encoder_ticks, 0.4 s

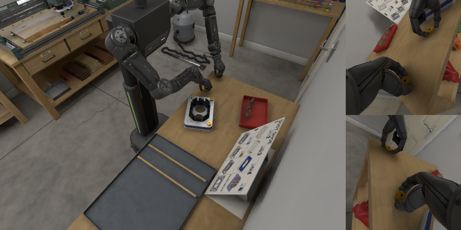R joints 45 0 -100 83 13 -55 61, 353 180 866, 0 0 -100, 70 71 0, 27, tips 13 19 104, 20 59 105, 5 58 105, -8 34 55, -18 33 50. L joints 43 79 -101 104 -9 -7 76, 351 357 866, 0 0 -100, -87 50 0, 26, tips 13 -20 105, 20 -58 105, 5 -58 105, -8 -34 55, -18 -33 50. Torso joints 884. Base. Camera 831 -752 1873, -40 48 -78, 80 59 -5
2559,2047,909,2994,2195,1417,2736,27,13,19,104,20,59,105,5,58,105,-8,34,55,-18,33,50,2541,2952,902,3228,1944,1971,2913,26,13,-20,105,20,-58,105,5,-58,105,-8,-34,55,-18,-33,50,884,0,0,2048

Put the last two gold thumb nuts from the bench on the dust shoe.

2559,2048,909,2995,2194,1417,2737,14,12,24,104,20,51,105,5,50,105,-8,34,55,-18,33,50,2539,2952,903,3229,1943,1970,2914,5,13,-23,105,20,-55,106,5,-54,105,-8,-34,55,-17,-33,50,884,0,0,2048
